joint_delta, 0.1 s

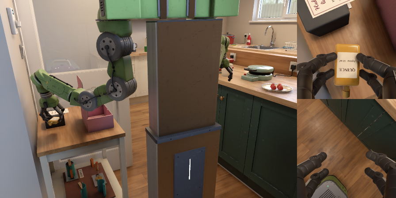R joints 53 -23 86 64 51 -136 127, 352 -556 1033, 20 -28 -94, -64 -76 9, 74, tips 18 -45 147, 18 45 147, -18 45 147, -18 -45 147. L joints 46 -5 59 57 62 -131 75, 450 491 902, 24 -10 -97, -36 -93 0, 35, tips 19 25 145, 18 -25 145, -18 -30 146, -18 33 147. Torso joints 725. Base. Camera -803 405 1394, 88 -34 -33, -36 -93 -3

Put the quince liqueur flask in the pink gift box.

R504502498498502501497499t500500500i500500500m500500500r500500500 L499494505504502497503485t500496499i500509497m500514497r500484496 B495484525
